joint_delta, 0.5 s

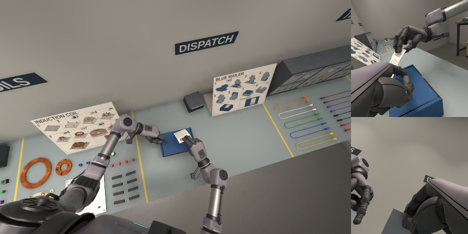R joints -21 -7 101 102 -51 -99, 373 12 1047, 52 71 -48, 45 26 86, 0, tips 15 41 124, 21 53 124, 5 54 125, -12 43 56, -28 40 51. L joints -6 19 84 -111 82 111, 323 165 994, -28 -28 -92, -43 89 -14, 0, tips 32 -78 95, 26 -110 121, 5 -40 64, -11 -37 58, -27 -36 55. Torso joints 698. Base. Camera 214 17 1785, 35 10 -93, 28 -96 0

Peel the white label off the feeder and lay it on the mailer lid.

R500501500501501500500t501504499i500496498m500499499r500500500l500500500 L500499500500499500500t500500500i500500499m500500500r500500500l500501500 B498561431
